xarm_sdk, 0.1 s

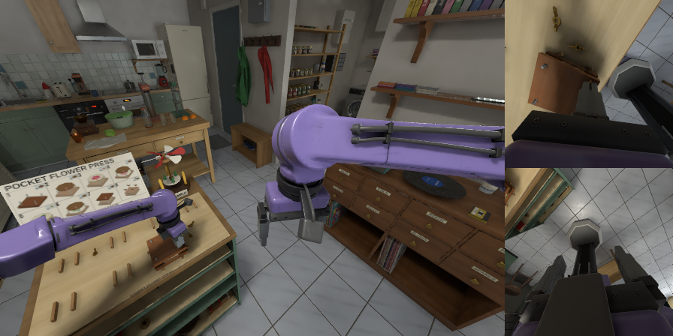R 340 -114 1227, 0 0 -100, 0 -100 0, 94. L 550 207 938, 0 0 -100, -70 -71 -1, 2. Camera 137 -12 1537, 81 -11 -57, -14 -99 0
right.set_servo_cartesian([339.6, -114.0, 1226.9, -180.0, -0.1, 0.1])
right.set_gripper_position(850)
left.set_servo_cartesian([549.7, 206.8, 938.0, -179.7, 0.0, -44.7])
left.set_gripper_position(21)

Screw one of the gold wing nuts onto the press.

right.set_servo_cartesian([339.9, -113.9, 1226.8, -180.0, 0.0, 0.0])
left.set_servo_cartesian([550.1, 207.7, 936.9, -180.1, 0.4, -56.7])
left.set_gripper_position(3)
